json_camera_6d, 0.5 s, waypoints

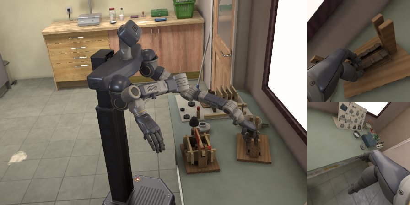R -1 177 1333, 7 88 47, 64 32 -70, 96, tips 15 -12 123, 21 106 124, 4 106 125, -13 107 122, -28 104 102. L 558 219 1775, 8 88 47, -98 -1 19, 12, tips 15 -33 124, 24 -60 126, 6 -60 125, -11 -43 56, -22 -42 51. Base. Camera 1908, -7 -88 -48
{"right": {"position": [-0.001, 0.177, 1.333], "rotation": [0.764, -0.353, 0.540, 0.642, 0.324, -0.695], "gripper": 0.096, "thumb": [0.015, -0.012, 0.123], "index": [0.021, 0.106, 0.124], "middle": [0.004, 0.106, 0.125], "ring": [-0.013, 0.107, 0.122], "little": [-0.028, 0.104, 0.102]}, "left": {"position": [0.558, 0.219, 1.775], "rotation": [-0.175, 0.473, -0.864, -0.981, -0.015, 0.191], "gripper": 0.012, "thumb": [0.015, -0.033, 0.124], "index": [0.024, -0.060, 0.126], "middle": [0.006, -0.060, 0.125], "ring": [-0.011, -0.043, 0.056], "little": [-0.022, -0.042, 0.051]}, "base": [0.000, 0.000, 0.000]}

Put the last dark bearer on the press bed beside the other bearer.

{"right": {"position": [0.000, 0.178, 1.333], "rotation": [0.762, -0.353, 0.543, 0.644, 0.322, -0.694], "gripper": 0.096, "thumb": [0.015, -0.012, 0.123], "index": [0.021, 0.106, 0.124], "middle": [0.004, 0.106, 0.125], "ring": [-0.013, 0.107, 0.122], "little": [-0.028, 0.104, 0.102]}, "left": {"position": [0.559, 0.218, 1.776], "rotation": [-0.175, 0.473, -0.863, -0.981, -0.014, 0.191], "gripper": 0.000, "thumb": [0.019, -0.053, 0.117], "index": [0.022, -0.047, 0.121], "middle": [0.006, -0.051, 0.121], "ring": [-0.011, -0.043, 0.055], "little": [-0.021, -0.041, 0.052]}, "base": [0.000, -0.001, 0.000]}
